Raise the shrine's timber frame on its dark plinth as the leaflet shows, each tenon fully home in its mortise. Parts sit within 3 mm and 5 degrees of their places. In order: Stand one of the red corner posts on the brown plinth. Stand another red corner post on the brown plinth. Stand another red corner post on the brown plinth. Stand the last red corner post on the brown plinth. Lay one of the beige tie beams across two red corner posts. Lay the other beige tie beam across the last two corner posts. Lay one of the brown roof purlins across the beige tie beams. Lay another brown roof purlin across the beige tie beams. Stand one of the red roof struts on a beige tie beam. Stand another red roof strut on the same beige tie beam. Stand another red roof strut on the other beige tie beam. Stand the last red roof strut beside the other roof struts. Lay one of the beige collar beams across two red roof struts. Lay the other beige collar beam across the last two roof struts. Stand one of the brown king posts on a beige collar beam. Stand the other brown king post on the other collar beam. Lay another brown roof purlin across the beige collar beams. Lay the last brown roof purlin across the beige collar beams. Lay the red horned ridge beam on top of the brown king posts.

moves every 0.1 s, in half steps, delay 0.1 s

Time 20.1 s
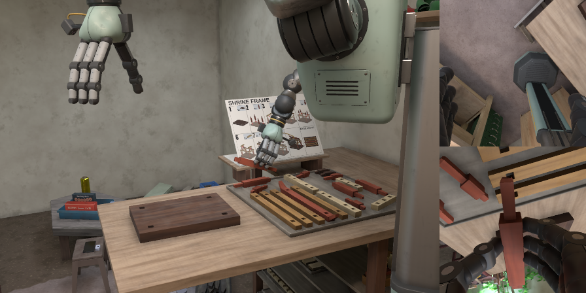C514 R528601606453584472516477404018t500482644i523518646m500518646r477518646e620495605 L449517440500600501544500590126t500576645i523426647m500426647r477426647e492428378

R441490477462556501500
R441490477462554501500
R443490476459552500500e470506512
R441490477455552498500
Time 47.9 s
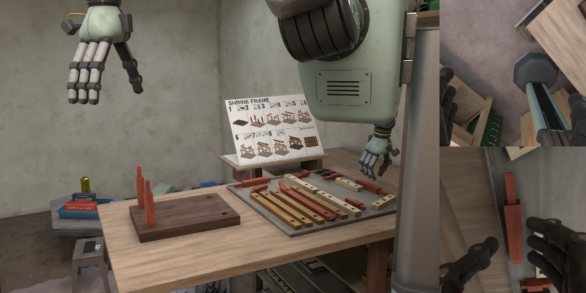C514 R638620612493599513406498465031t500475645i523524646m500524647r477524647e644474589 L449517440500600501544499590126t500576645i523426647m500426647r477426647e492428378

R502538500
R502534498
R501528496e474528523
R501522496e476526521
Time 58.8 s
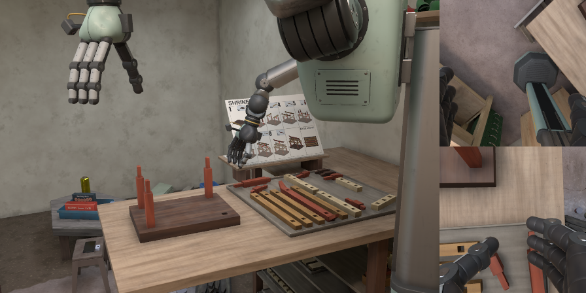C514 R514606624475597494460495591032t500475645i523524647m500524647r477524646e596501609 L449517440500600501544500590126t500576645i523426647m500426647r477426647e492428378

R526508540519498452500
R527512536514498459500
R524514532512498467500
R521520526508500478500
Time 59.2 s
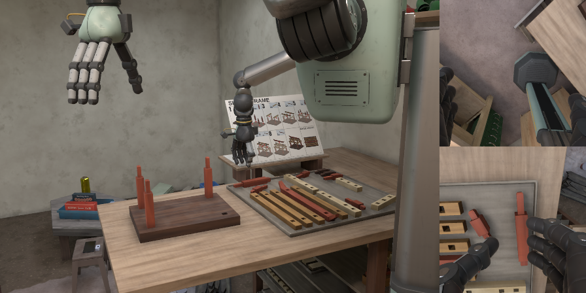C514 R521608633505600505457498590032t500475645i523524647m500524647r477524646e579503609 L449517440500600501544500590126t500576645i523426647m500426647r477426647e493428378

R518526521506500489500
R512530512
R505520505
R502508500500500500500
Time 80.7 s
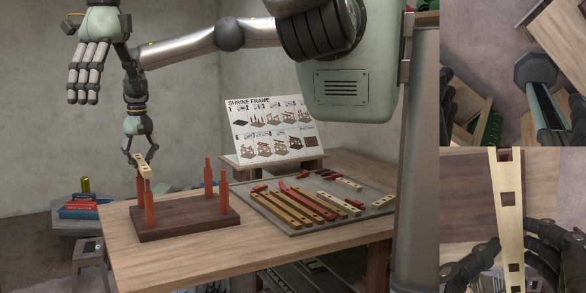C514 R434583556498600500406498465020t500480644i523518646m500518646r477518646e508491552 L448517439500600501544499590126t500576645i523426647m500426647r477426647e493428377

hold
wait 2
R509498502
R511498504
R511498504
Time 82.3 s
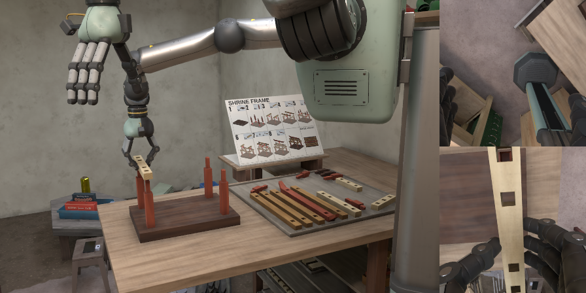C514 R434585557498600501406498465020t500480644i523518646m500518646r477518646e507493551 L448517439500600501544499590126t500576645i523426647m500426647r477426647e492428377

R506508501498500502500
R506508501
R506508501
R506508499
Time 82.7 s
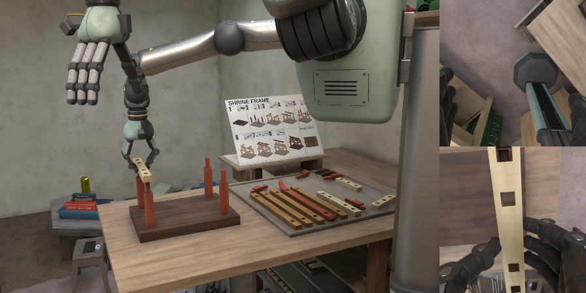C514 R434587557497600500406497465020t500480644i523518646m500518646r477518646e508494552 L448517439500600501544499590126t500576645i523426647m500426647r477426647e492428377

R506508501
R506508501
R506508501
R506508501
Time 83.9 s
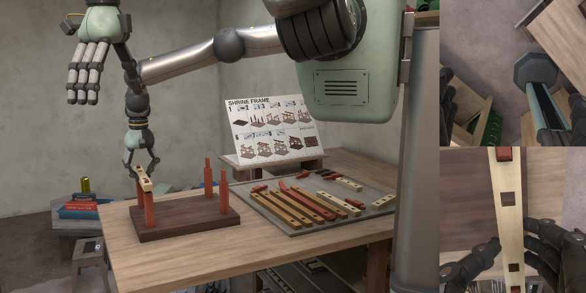C514 R434594557497600500406497465020t500480644i523518646m500518646r477518646e507499548 L448517439500600501544499590126t500576645i523426647m500426647r477426647e492428377

R508508500
R508510498
R506508501
R506504499
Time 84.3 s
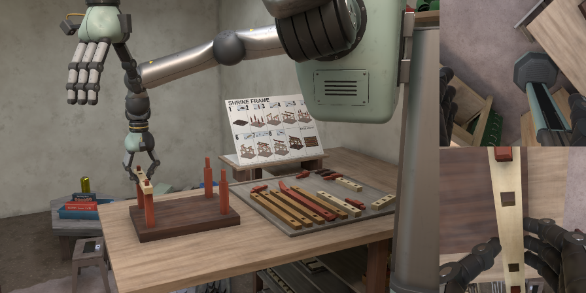C514 R434596557497600500406498465020t500480644i523518646m500518646r477518646e507501547 L448517439500600501544499590126t500576645i523426647m500426647r477426647e492428377

R506502499
hold
hold
R506498501
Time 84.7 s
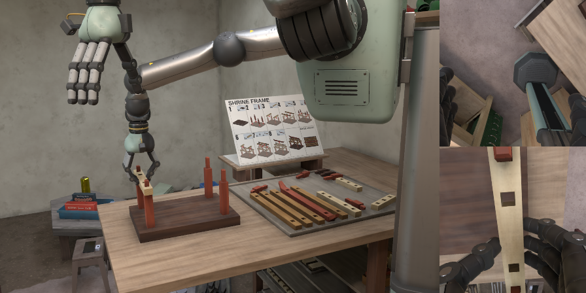C514 R434596557497600500406497465020t500480644i523518646m500518646r477518646e507501547 L449517439500600501544499590126t500576645i523426647m500426647r477426647e492428377

hold
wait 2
R506496501
hold
hold
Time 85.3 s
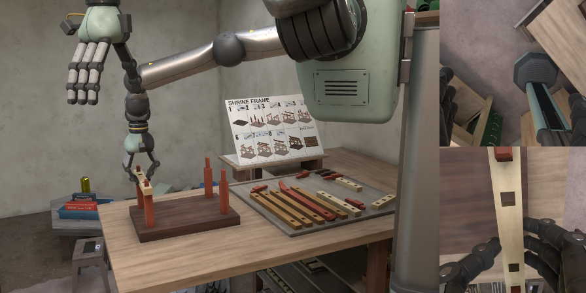C514 R433596557497600500406497465020t500480644i523518646m500518646r477518646e507501546 L448517439500600501544499590126t500576645i523426647m500426647r477426647e492428377

hold
R508498498t500514495i500492497m500492497r500491497
Rt500505498i500497499m500497499r500497499
Rt500499500i500501500m500501500r500501500
hold
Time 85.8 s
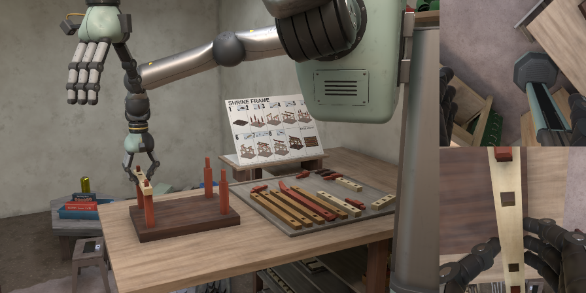C514 R433596557497600500406497465022t500478644i523519646m500519646r477518647e507501547 L448517439500600501544499590126t500576645i523426647m500426647r477426647e492428377

Ri500501500m500501500r500501500
Rt500499500i500501500m500501500r500501500
Rt500498500i500502500m500502500r500502500
Rt500498500
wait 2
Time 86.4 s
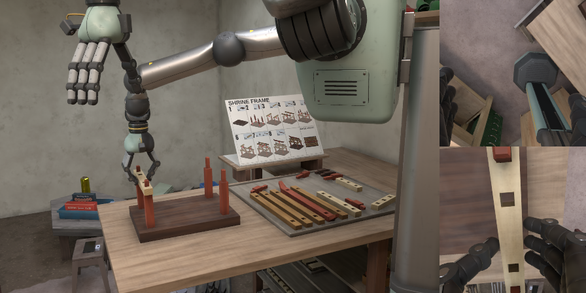C514 R433596557497600500406497465028t500476644i523521647m500521647r477521647e507501547 L448517439500600501544499590126t500576645i523426647m500426647r477426647e492428377

R508496500i500501500m500501500r500501500
R511488502t500497500i500504500m500504500r500505500
R513476504t500496500i500504500m500504500
R523464506
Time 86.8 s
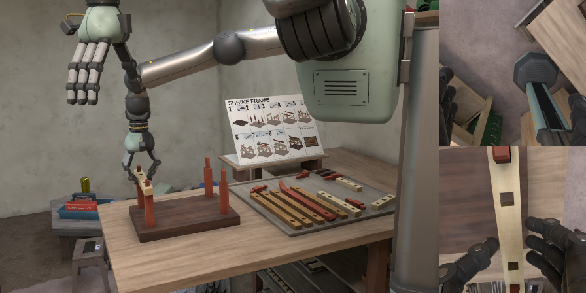C514 R434594557497600500406497465033t500474644i523524647m500524647r477525647e508499550 L448517439500600501544499590126t500576645i523426647m500426647r477426647e492428377

R538454509500500498500t500499501m500502500
R554446514i500501500
R568446515i500499500m500499500r500499500
R583450521t500501500i500499500m500499500e559452593
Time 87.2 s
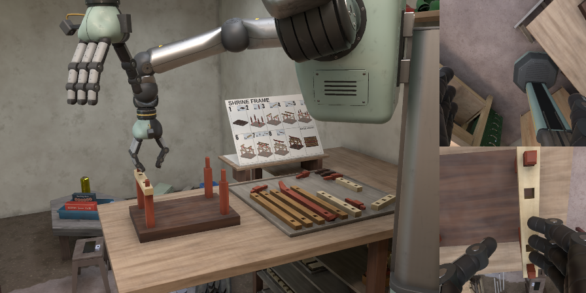C514 R442585559497600500406498465036t500472645i523526647m500526647r477526647e513491563 L448517439500600501544499590126t500576645i523426647m500426647r477426647e492428377

R596456522e565446583
R602464523500498498500e570458576
R604472523e572472570
R605478525e575468561
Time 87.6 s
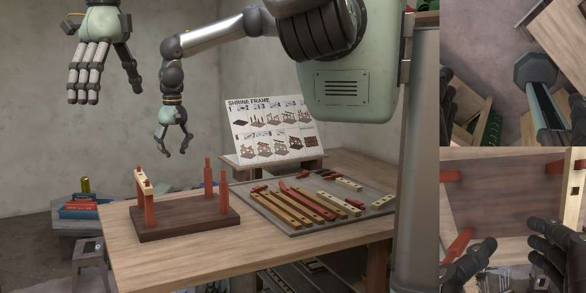C514 R463576564497600501407497464034t500473645i523525647m500525647r477525647e528481584 L449517439500600501544499590126t500576645i523426647m500426647r477426647e493428377

R605482525e575470553
R607486524500498498500e581478550
R607490524
R607492524500498498500
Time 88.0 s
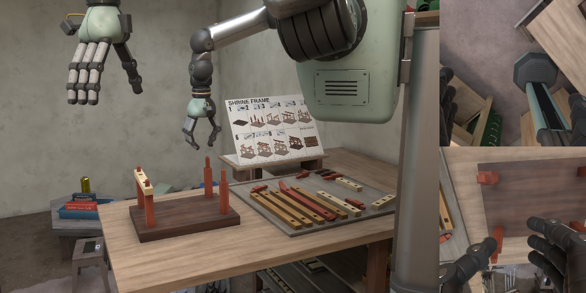C514 R488572570497600501407498463034t500473645i523525647m500525647r477525647e551474600 L448517439500600501544499590126t500576645i523426647m500426647r477426647e492428377

R605492525
R607496526500498498500
R607500526e599506528
R607504524500498498500
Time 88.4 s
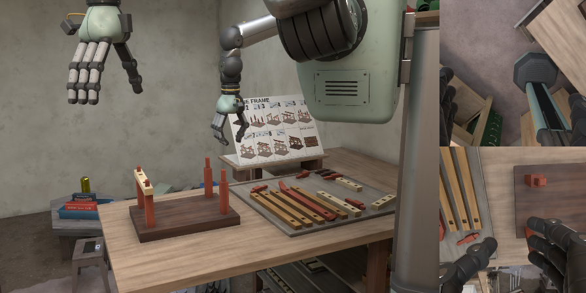C514 R511572575497600500407498462034t500473645i523525647m500525647r477525647e573476607 L449517439500600501544499590126t500576645i523426647m500426647r477426647e492428377

R606504522
R606508522
R604512523500498498500
R604516523
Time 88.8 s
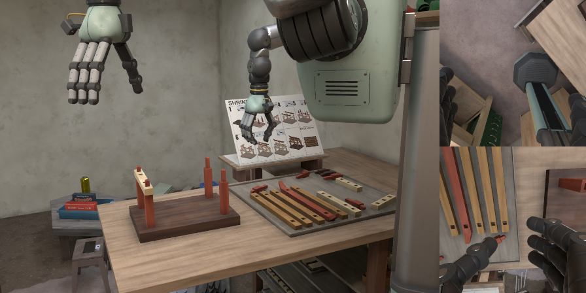C514 R534574581498600500408498461034t500473645i523525647m500525647r477525647e599483609 L449517440500600501544499590126t500576645i523426647m500426647r477426647e492428378

R602518523
R602524523502498500500
R600532522
R597542518e601528454
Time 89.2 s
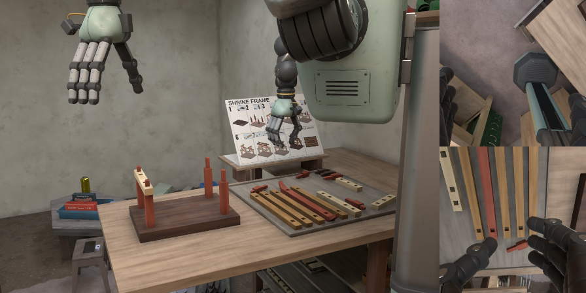C514 R556580586497600500409498460034t500473645i523525647m500525647r477525647e626494602 L449517440500600501544499590126t500576645i523426647m500426647r477426647e492428378

R593548519500498498500e588506450
R592558521e578486452
R581564519e561482458
R570566515
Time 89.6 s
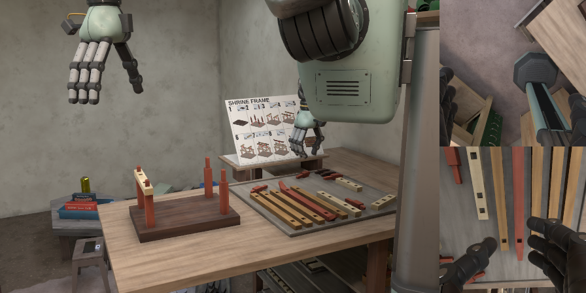C514 R575593591498600500409498459034t500473645i523525647m500525647r477525647e644493592 L449517440500600501544499590126t500576645i523426647m500426647r477426647e492428378

R560568513502500500500
R547564509
R536556505
R523546502
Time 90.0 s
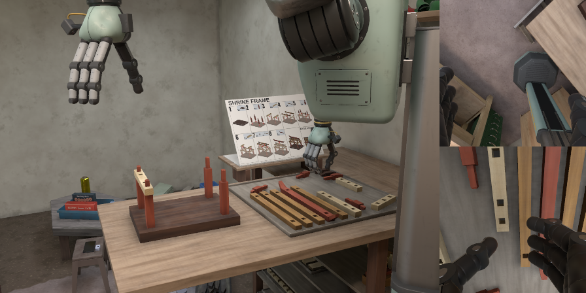C514 R585606593499600500409499459034t500473645i523525647m500525647r477525647e647492589 L449517440500600501544499590126t500576645i523426647m500426647r477426647e492428378

R512534500
R506518499
R502504498500498500500
R502498498
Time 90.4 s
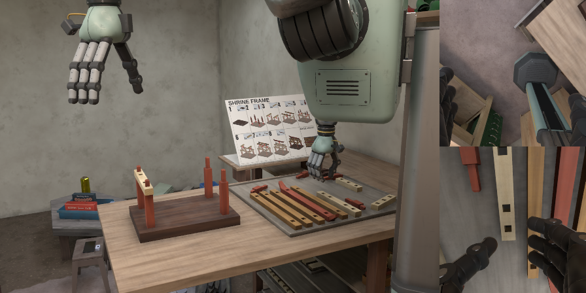C514 R587612594498600501409499459034t500473645i523525647m500525647r477525647e646492590 L449517440500600501544500590126t500576645i523426647m500426647r477426647e492428378

hold
hold
hold
R500498498
R495498497
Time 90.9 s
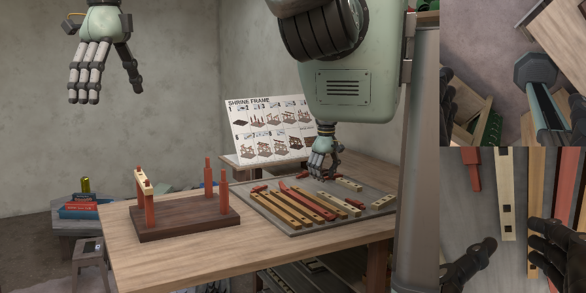C514 R587612594498600500409499458034t500473645i523525647m500525647r477525647e645492590 L449517440500600501544500590126t500576645i523426647m500426647r477426647e492428378

R495498495
hold
hold
hold
B495504498
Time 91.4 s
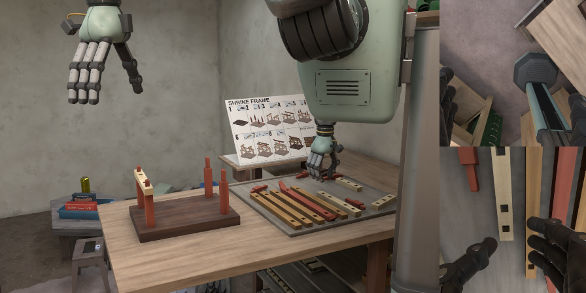C514 R586612593498600500409499458034t500473645i523525647m500525647r477525647e645492591 L449517440500600501544500590126t500576645i523426647m500426647r477426647e492428378

B485512494
B476520491
B474523490
B480518493
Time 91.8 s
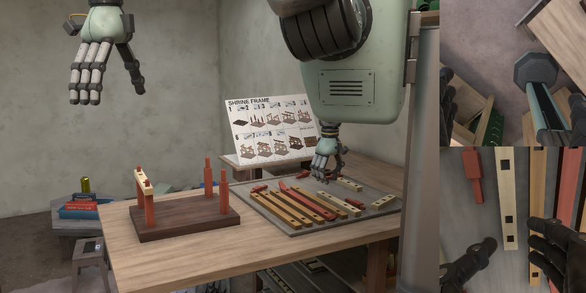C514 R593613585499600500408499460034t500473645i523525647m500525647r477525647e653492578 L452517435500600500546500589126t500576645i523426647m500426647r477426647e495428369

hold
hold
hold
hold
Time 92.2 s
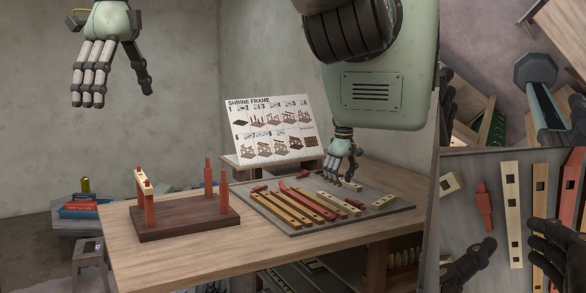C514 R596611579498600501408499461034t500473645i523525647m500525647r477525647e654492576 L454517428499600501546499589126t500576645i523426647m500426647r477426647e495428368

hold
hold
hold
hold
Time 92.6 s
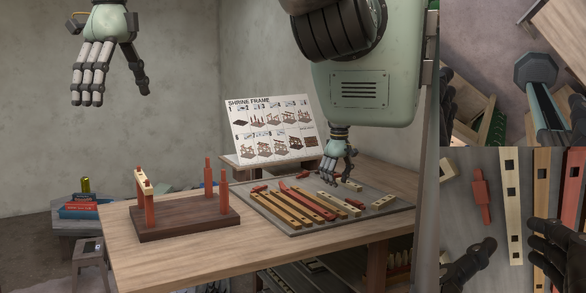C514 R596612580498600500408499461034t500473645i523525647m500525647r477525647e654492576 L454517431500600501546500589126t500576645i523426647m500426647r477426647e495428367

hold
hold
R499516504
R500530500e468496524 L504498497
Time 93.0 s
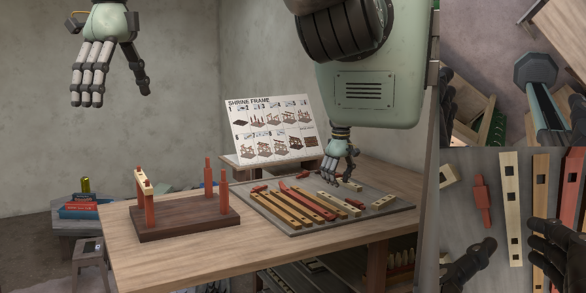C514 R595613580498600500408499461034t500473645i523525647m500525647r477525647e653492577 L453517431500600501546500589126t500576645i523426647m500426647r477426647e495428368

R501540496e457496533
R501544496e455502533
R500544498e459508528
R500542498e462512524
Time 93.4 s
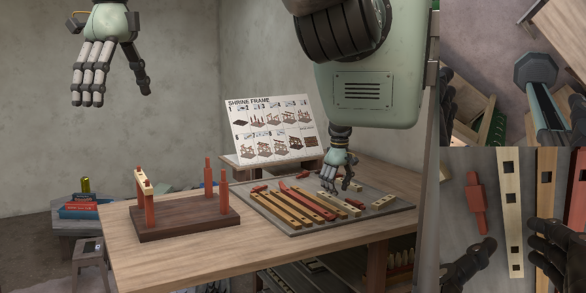C514 R595622581499600500408499461034t500473645i523525647m500525647r477525647e644493584 L454517430500600501546500589126t500576645i523426647m500426647r477426647e495428367

R500536498
R502528498
R502520498
R503514495
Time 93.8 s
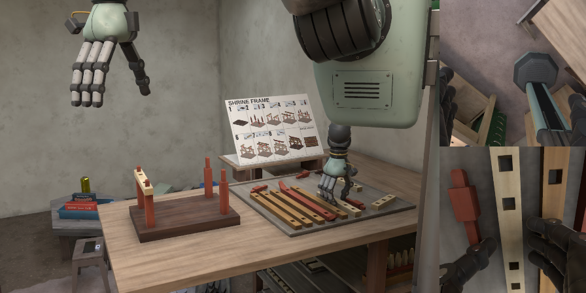C514 R595630581499600500408499461034t500473645i523525647m500525647r477525647e638495587 L453517430500600501546500589126t500576645i523426647m500426647r477426647e495428367

R501506496
hold
hold
Rt500504500i500496500m500497500r500496500
Rt500505500i500495500m500495500r500495500
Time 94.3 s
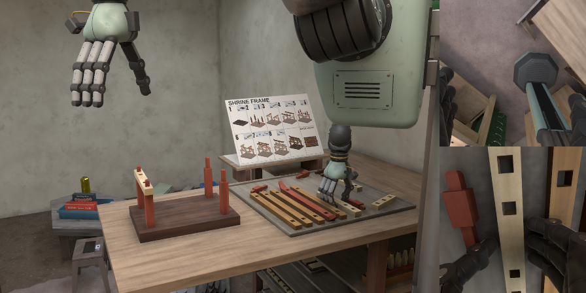C514 R595631580499600500408499461034t500473645i523525647m500525647r477524647e637496587 L454517430500600501546500589126t500576645i523426647m500426647r477426647e495428367

Rt500505500i500495500m500495500r500495500
R502500498500502500500t500505500i500495500m500495500r500495500
Rt500505500i500495500m500495500r500495500
Rt500504498i500498499m500498499r500498499
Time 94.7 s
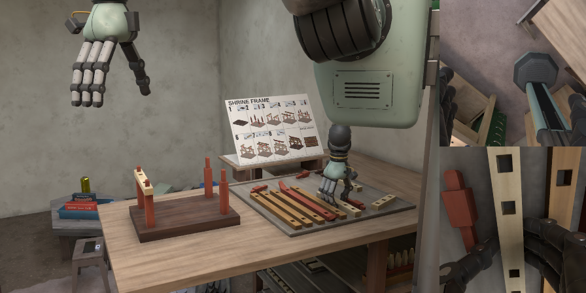C514 R595631580499600500408499462024t500478645i523519647m500519647r477519647e637496587 L454517430500600501546500589126t500576645i523426647m500426647r477426647e495428367

Rt500512496i500495498m500495498r500494498
Rt500519492i500491497m500491497r500491497
Ri500491497r500491497
Ri500490497m500491497r500490497
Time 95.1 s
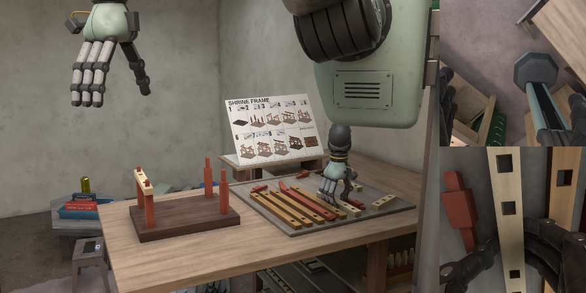C514 R595631580499600500408499462021t500480644i523518646m500518646r477518647e637496587 L454517430500600501546500589126t500576645i523426647m500426647r477426647e495428367

hold
hold
R500482498
R498466498
R491452498
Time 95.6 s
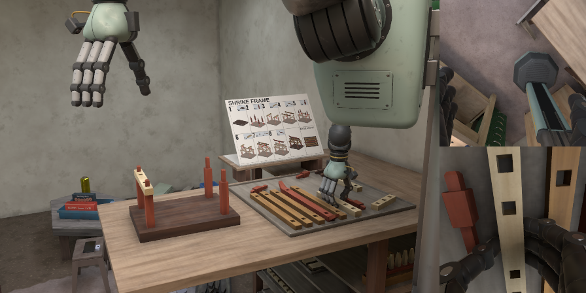C514 R595629580498600500408499462021t500480644i523518646m500518646r477518647e640494586 L454517430500600501546500589126t500576645i523426647m500426647r477426647e495428367

R483442497
R469432498
R456426496498500500500
R440424495
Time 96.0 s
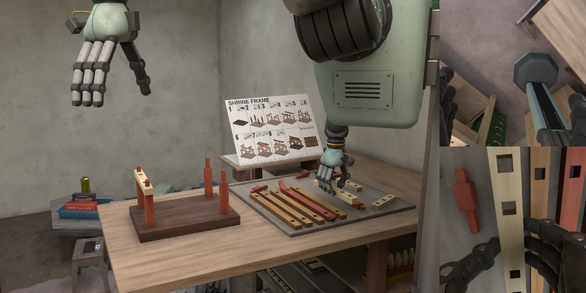C514 R591618580498600500408499462021t500480644i523518647m500518646r477518647e644492583 L454517430500600501546500589126t500576645i523426647m500426647r477426647e495428367

R428428496500502500500
R418434495
R411440495
R409448495t500516494
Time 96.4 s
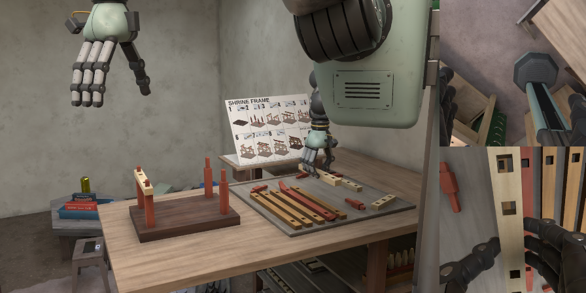C514 R574600579498600500407498462021t500480644i523518647m500518646r477518647e637493588 L454517430500600501546500589126t500576645i523426647m500426647r477426647e495428367

R407454493500502500500
R403458494
R403462494500502500500
R401464495
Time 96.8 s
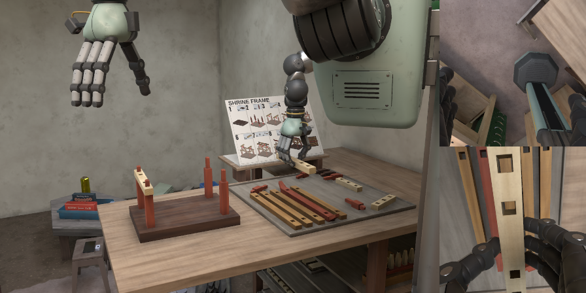C514 R553591579498600500407498463021t500480644i523518647m500518646r477518647e618495594 L454517430500600501546500589126t500576645i523426647m500426647r477426647e495428367

R401468493
R401472493500502500500e394488512
R401474493e395468506
R399474495e394456500
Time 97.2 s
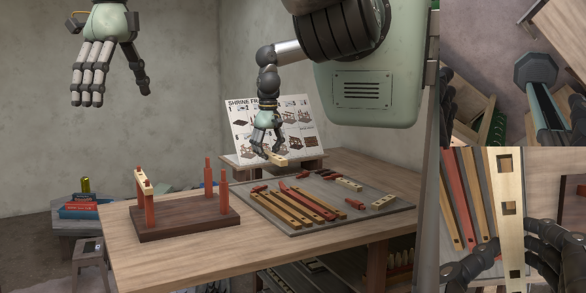C514 R531584578498600500406498465021t500480644i523518647m500518646r477518647e596492597 L454517430500600501546500589126t500576645i523426647m500426647r477426647e495428367

R401478495500500502500e396452489
R401482495500502502500e397452481
R403486494e402468476
R413492494e414488474
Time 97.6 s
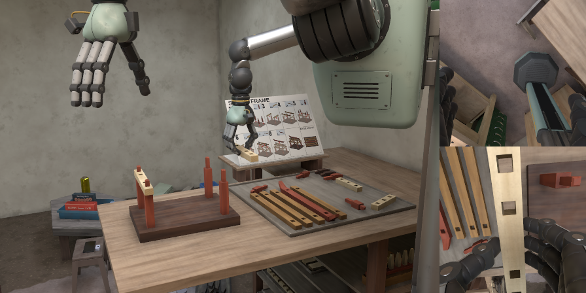C514 R508580577498600499406498465021t500480644i523518647m500518646r477518647e573483593 L453517430500600501546500589126t500576645i523426647m500426647r477426647e496428367

R426500494
R444512494
R460522495
R479524498
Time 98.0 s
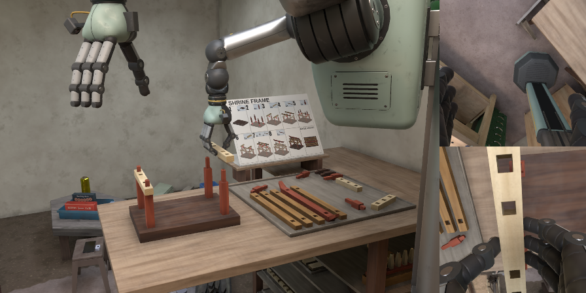C514 R493582576498600499406498465021t500480644i523518647m500518646r477518647e560484589 L453517430500600501546499589126t500576645i523426647m500426647r477426647e496428367

R494518499
R502510500
hold
R502498500
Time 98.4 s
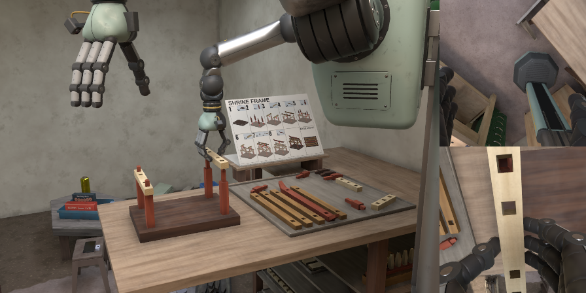C514 R490585576498600499406498465021t500480644i523518647m500518646r477518647e559486588 L453517430500600501546499589126t500576645i523426647m500426647r477426647e496428367

hold
hold
R504500497
R506500497498500502500
R507500495
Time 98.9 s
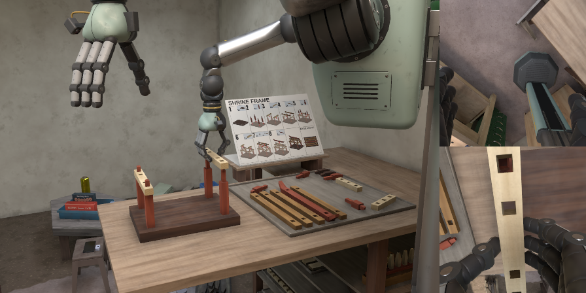C514 R490585576497600499406497465021t500480644i523518647m500518646r477518647e560486588 L453517430500600501546499589126t500576645i523426647m500426647r477426647e496428367

R507500495
R506504497
R504508499
R502510500
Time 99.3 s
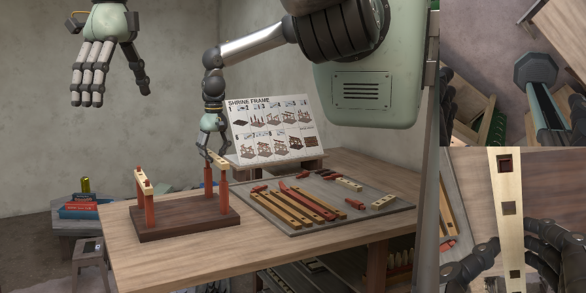C514 R491586575497600499406496465021t500480644i523518647m500518646r477518647e560487589 L454517430500600501546499589126t500576645i523426647m500426647r477426647e496428367

R502508498
R502508498
R502508500
R502508500
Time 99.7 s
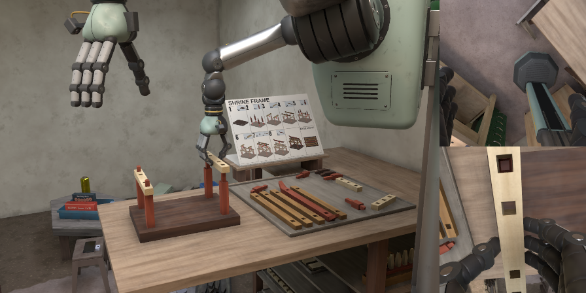C514 R491589575497600499406496466021t500480644i523518647m500518646r477518647e560488588 L453517430500600501546499589126t500576645i523426647m500426647r477426647e496428367

R504508499
R504508499
R502508500
R502508498
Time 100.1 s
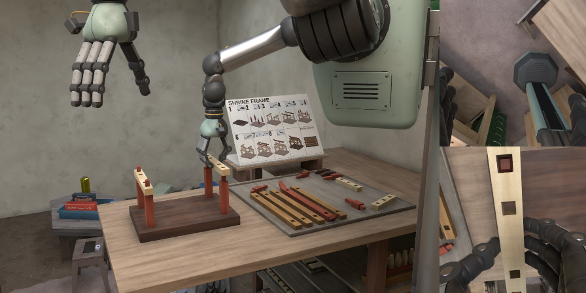C514 R491591575497600499406496466021t500480644i523518647m500518646r477518647e559489588 L453517430500600501546499589126t500576645i523426647m500426647r477426647e496428367

R502508498
R502508500
R502508500
R504508497
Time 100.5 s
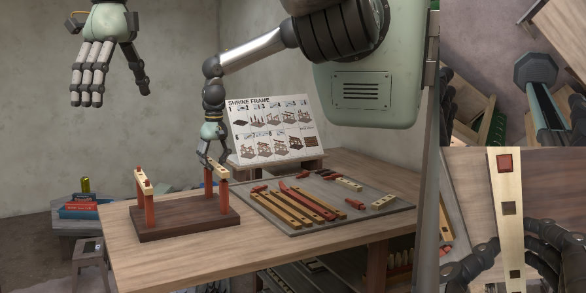C514 R491593575497600499406497466021t500480644i523518647m500518646r477518647e559491588 L453517430500600501546499589126t500576645i523426647m500426647r477426647e496428367

R504508497
R502508500
R502508500
R504508499
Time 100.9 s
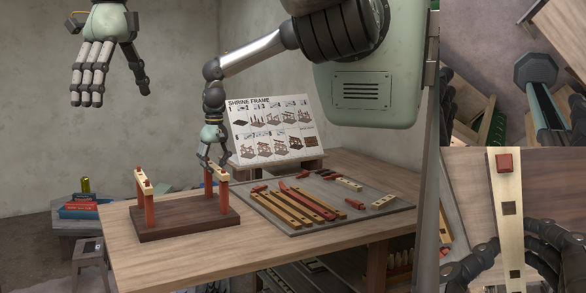C514 R491595575497600499406496465021t500480644i523518647m500518646r477518647e558492588 L453517430500600501546499589126t500576645i523426647m500426647r477426647e496428367

R504508499
R502504500
hold
Rr500489496
